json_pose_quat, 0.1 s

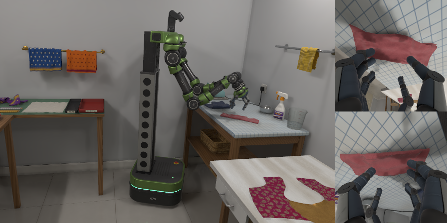R 612 -138 949, 4 15 -99, -95 31 1, 69, tips 0 -44 145, 12 43 146, -12 42 146. L 638 -61 949, -5 -15 -99, 97 -24 -2, 69, tips 0 44 145, 12 -43 147, -12 -42 147. Base. Camera 291 -2122 1478, -11 95 -30, 99 13 6
{"right": {"position": [0.612, -0.138, 0.949], "rotation": [0.061, -0.586, 0.807, 0.049], "gripper": 0.069, "thumb": [0.000, -0.044, 0.145], "index": [0.012, 0.043, 0.146], "middle": [-0.012, 0.042, 0.146]}, "left": {"position": [0.638, -0.061, 0.949], "rotation": [0.042, 0.783, 0.617, -0.067], "gripper": 0.069, "thumb": [0.000, 0.044, 0.145], "index": [0.012, -0.043, 0.147], "middle": [-0.012, -0.042, 0.147]}, "base": [0.000, 0.000, 0.000]}

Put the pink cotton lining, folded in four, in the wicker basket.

{"right": {"position": [0.621, -0.136, 0.931], "rotation": [0.061, -0.581, 0.809, 0.058], "gripper": 0.070, "index": [0.012, 0.043, 0.147]}, "left": {"position": [0.645, -0.067, 0.931], "rotation": [0.039, 0.789, 0.609, -0.074], "gripper": 0.070, "index": [0.012, -0.042, 0.147]}}
